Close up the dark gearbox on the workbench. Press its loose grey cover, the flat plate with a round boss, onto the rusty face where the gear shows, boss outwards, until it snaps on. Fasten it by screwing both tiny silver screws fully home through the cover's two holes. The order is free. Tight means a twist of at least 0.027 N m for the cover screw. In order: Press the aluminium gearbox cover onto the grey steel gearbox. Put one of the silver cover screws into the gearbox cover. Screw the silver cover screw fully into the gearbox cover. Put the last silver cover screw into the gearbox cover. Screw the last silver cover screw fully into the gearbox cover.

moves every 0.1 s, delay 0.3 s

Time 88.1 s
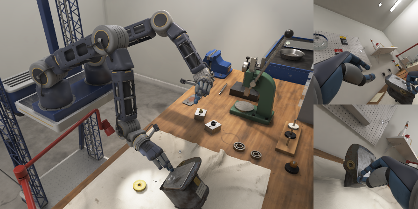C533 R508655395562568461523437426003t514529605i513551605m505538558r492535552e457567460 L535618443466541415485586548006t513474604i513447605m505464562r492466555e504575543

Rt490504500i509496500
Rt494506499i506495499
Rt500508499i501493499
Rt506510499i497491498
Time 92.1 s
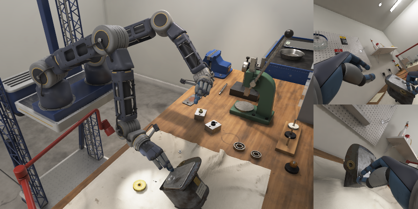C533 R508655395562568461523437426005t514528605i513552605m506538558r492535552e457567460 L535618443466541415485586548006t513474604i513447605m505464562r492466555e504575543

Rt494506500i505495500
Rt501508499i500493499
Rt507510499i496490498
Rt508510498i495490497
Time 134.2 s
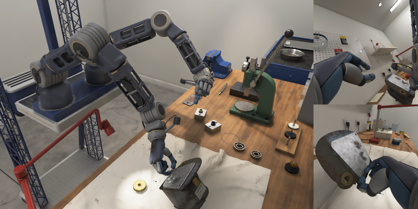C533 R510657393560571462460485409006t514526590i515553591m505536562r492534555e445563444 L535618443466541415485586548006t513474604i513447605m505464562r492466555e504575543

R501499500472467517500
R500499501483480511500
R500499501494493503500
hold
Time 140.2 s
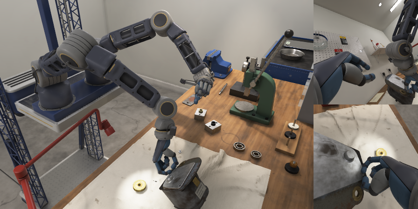C533 R511658393560570462420557479000t508533589i522545591m505538558r492534553e437566432 L535618443466542415485586548006t513474604i513447605m505464562r492466555e504575543

hold
Rt506507496
hold
Ri495494496
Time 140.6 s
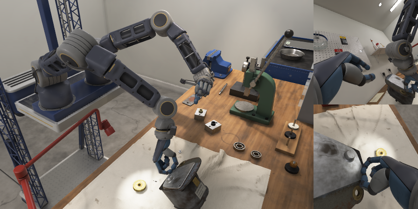C533 R511658393560570462420557479000t512532590i522544591m505538558r492534553e437566432 L535618443466542415485586548006t513474604i513447605m505464562r492466555e504575543

hold
Rt502497500i495503500
Rt501493501i499506501
Rt500492501i499509501
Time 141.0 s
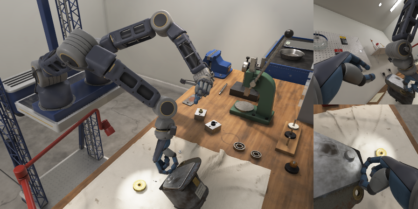C533 R511657393560570462420557479000t514532590i518545592m505538558r492534553e437566432 L535618443466542415485586548006t513474604i513447605m505464562r492466555e504575543

Rt498494501i500508501
R499500502t494496501i503506501
Rt491498502i507503502
Rt490500502i508500502
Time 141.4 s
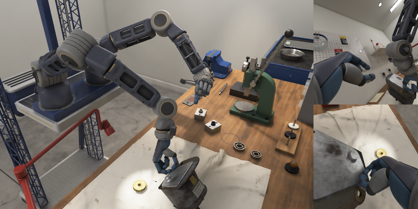C533 R511657393560570462420557479001t516529589i516547590m505538558r492534553e438566432 L535618443466542415485586548006t513474604i513447605m505464562r492466555e504575543

Rt493502501i505498501
Rt500506499i500494499
Rt506510497i496491497
Rt508511496i494490495
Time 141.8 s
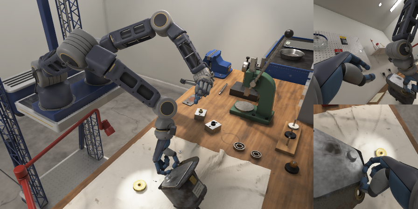C533 R511658394560570462420557479003t507528590i523549592m505538558r492534553e437566432 L535618443466542415485586548006t513474604i513447605m505464562r492466555e504575543

Rt508507498i496493497
hold
Rt506505497i497495496
Rt505506497
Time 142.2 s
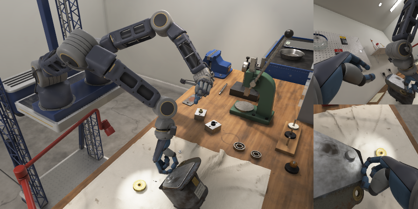C533 R511658394560570462420557479000t509533590i521543591m505538558r492534553e437566432 L535618443466541415485586548006t513474604i513447605m505464562r492466555e504575543

Rt505506496
hold
Rt505507496
Ri496496497
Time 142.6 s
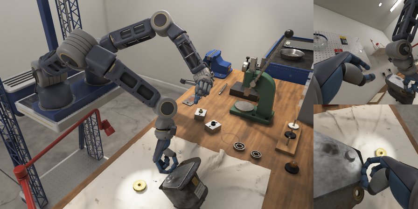C533 R511658394560570462420557479000t513533590i521542591m505538558r492534553e438566432 L535618443466542415485586548006t513474604i513447605m505464562r492466555e504575543

hold
Rt501496500i495506501
Rt500492501i498509501
Rt499492501
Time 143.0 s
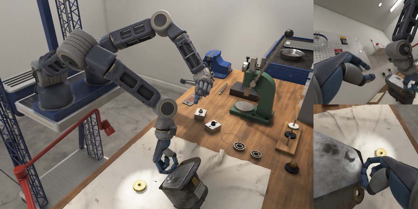C533 R511658393560570462420557479000t516533589i518543591m505538558r492534553e437566432 L535618443466542415485586548006t513474604i513447605m505464562r492466555e504575543

Rt496495501i502506502
Rt492498501i506502501
Rt490501501i509499501
Rt492503500i506497500
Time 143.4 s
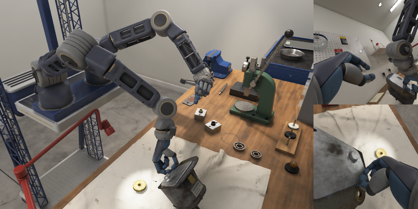C533 R511658393560570462420557479004t516527589i515550591m505538558r492534553e437566432 L535618443466542415485586548006t513474604i513447605m505464562r492466555e504575543

Rt498506499i502495499
Rt504509498i497492498
Rt507511497i494489496
Rt508508498i495492497
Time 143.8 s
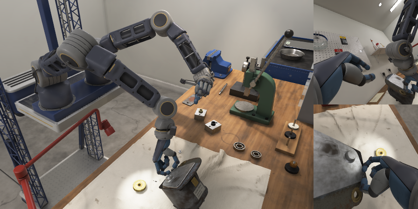C533 R511658394560570462420557479003t506528590i523549592m505538558r492534553e437566432 L535618443466542415485586548006t513474604i513447605m505464562r492466555e504575543

hold
Rt507506497i498495496
Rt506506497
Rt506506497
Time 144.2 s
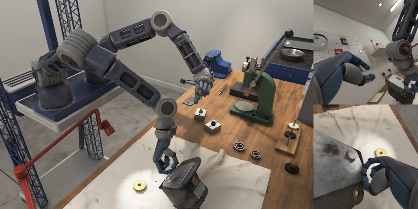C533 R511657394560570462421557479000t509532590i519544592m505538558r492534553e437566432 L535618443466542415485586548006t513474604i513447605m505464562r492466555e504575543

hold
Rt504505497i499497498
hold
hold
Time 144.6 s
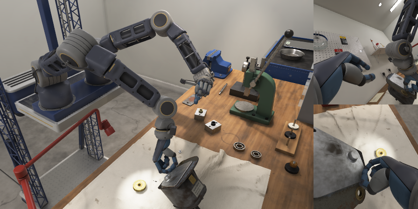C533 R511658393560570462420557479000t514534589i518542589m505538558r492534553e437566432 L535618443466542415485586548006t513474604i513447605m505464562r492466555e504575543

Rt501495501i498506502
Rt501492501i498509502
Rt501492501i498510502
Rt499494501i501507502
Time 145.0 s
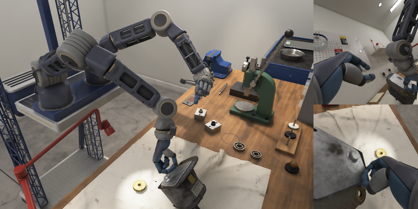C533 R511658393560570462420557479000t515534589i517543590m505538558r492534553e437566432 L535618443466542415485586548006t513474604i513447605m505464562r492466555e504575543

Rt495497501i505503501
Rt491500501i508499501
Rt490503500i507497500
Rt495505500i504495500
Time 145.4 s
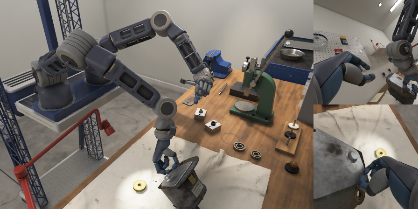C533 R511658394560570463420557479006t515526590i516551591m505538558r492534553e437566432 L535618443466542415485586548006t513474604i513447605m505464562r492466555e504575543

Rt502508498i499493498
Rt507510497i495490496
Rt508511497i494490496
Rt507506498i496494497
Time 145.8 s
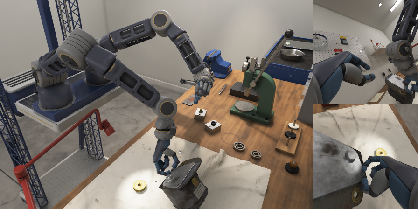C533 R511658394560570462420557479002t506529590i524548591m505538558r492534553e437566432 L535618443466542415485586548006t513474604i513447605m505464562r492466555e504575543

Rt506506498
Rt506505497
Ri499498499
Rt505505497
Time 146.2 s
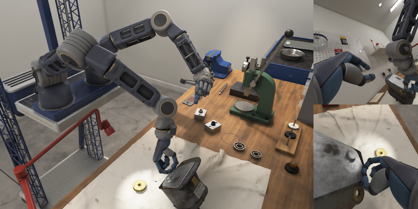C533 R511657394560570462421557479000t511534589i519541589m505538558r492534553e437566432 L535618443466541415485586548006t513474604i513447605m505464562r492466555e504575543

hold
Rt504506497
Rt504506497
hold
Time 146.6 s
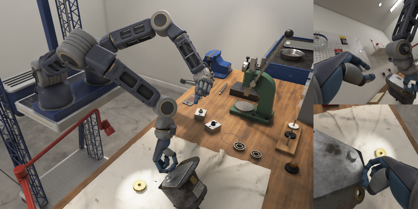C533 R511657394560570462420557479000t514534589i518541589m505538558r492534553e437566432 L535618443466542415485586548006t513474604i513447605m505464562r492466555e504575543

Rt501494502i497508503
Rt502492501i497511502
R499500501t501492501
R499500502t496495500i502506501
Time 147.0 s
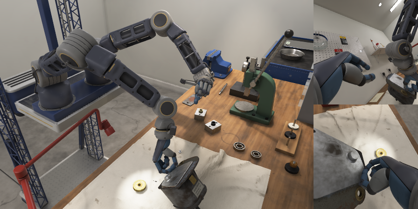C533 R511657393560570462420557479000t515534589i518542589m505538558r492534553e437566432 L535618443466542415485586548006t513474604i513447605m505464562r492466555e504575543

Rt492498501i507501501
Rt490502501i509498501
Rt493504500i506496500
Rt499506499i501494499
